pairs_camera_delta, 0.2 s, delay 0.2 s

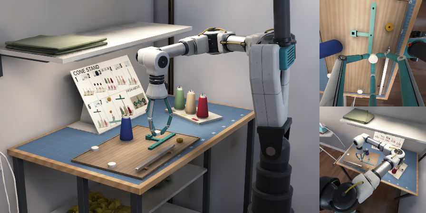R -13 102 2018, -1 96 30, 58 25 -78, 23, tips 0 -16 198, 16 9 199, -16 10 199. Camera 772, 0 -96 -30

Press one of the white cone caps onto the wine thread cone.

position x=+62 y=-57 z=+95 rotation rx=+0.0 ry=+0.1 rz=-0.4 grip=-15 thumb thumb_x=+0 thumb_y=+15 thumb_z=-5 index index_x=-21 index_y=-10 index_z=-8 middle middle_x=+21 middle_y=-14 middle_z=-9
